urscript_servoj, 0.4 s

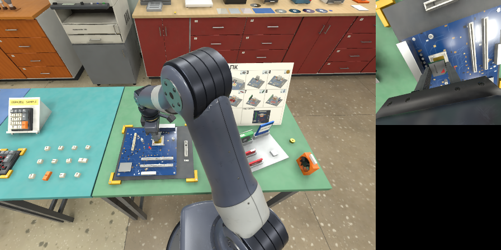R joints -37 44 81 0 55 126, 450 294 65, -1 -1 -100, -100 -2 1, 39. Torso joints 510. Base. Head 0 52. Camera 16 155 688, 62 0 -79, 0 -100 0
servoj([-0.6464, 0.7677, 1.4182, -0.0012, 0.9625, 2.1953])
rq_move(165)
set_torso([0.510])
set_base([0.000, 0.000, 0.0000])
set_head([-0.0020, 0.9072])

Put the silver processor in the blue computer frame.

servoj([-0.6470, 0.7824, 1.4213, -0.0017, 0.9461, 2.2050])
rq_move(176)
set_base([0.000, 0.000, -0.0003])
